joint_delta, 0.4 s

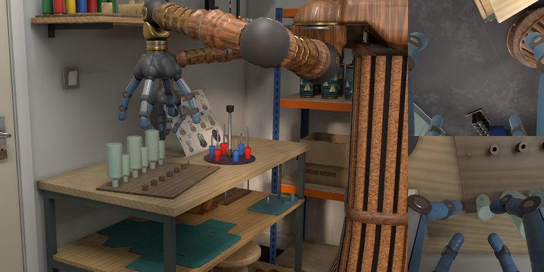R joints 46 92 -95 96 91 -81 16, 736 -233 974, 5 3 -100, 83 56 6, 69, tips 0 -44 179, 44 0 179, 0 44 179, -44 0 179. L joints 84 96 -75 123 104 -99 130, 503 447 1135, 0 0 -100, 0 -100 0, 195, tips 0 110 179, 110 0 179, 0 -110 179, -110 0 179. Torso joints 307. Base. Camera -25 1847 1357, 27 -95 -18, -96 -27 0

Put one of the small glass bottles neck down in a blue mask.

R472492499478495498453501t500500500i500500500m500500500r500500500 L501498497502497502500500 T503 B500500500
